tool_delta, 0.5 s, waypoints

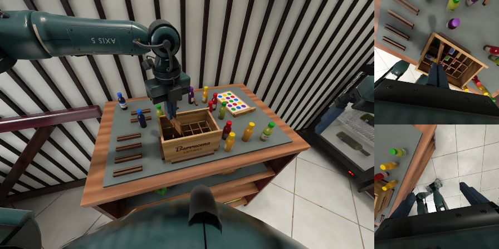R 361 236 195, 0 100 0, 86 0 -50, 110. L -49 291 335, 0 100 0, 85 0 52, 2. Base. Head 5 45. Camera 467, 0 71 71, 100 0 0

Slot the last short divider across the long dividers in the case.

L500500562501500533498 B500500500 E499500
